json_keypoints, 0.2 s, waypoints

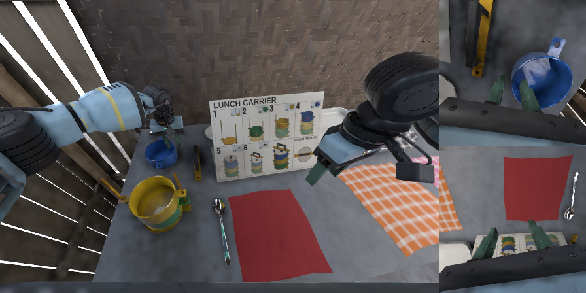R 389 -244 1014, 1 0 -100, -34 94 0, 61. L 631 193 872, 0 -1 -100, -22 98 -1, 30. Base. Head 0 46. Camera 197 0 1306, 70 0 -72, 0 -100 0
{"right": {"points": [388.6, -244.0, 1133.5, 403.1, -281.8, 1013.6, 375.5, -206.1, 1013.4]}, "left": {"points": [631.0, 194.2, 991.8, 625.6, 217.6, 871.5, 636.5, 168.7, 872.0]}, "base": [0.0, 0.0, 0.000], "head": [0.001, 0.799]}

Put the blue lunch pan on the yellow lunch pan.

{"right": {"points": [388.7, -243.9, 1133.5, 403.2, -281.8, 1013.6, 375.6, -206.1, 1013.5]}, "left": {"points": [628.1, 194.4, 967.1, 624.1, 215.9, 846.9, 634.1, 170.9, 847.4]}, "base": [0.1, 0.1, 0.000]}
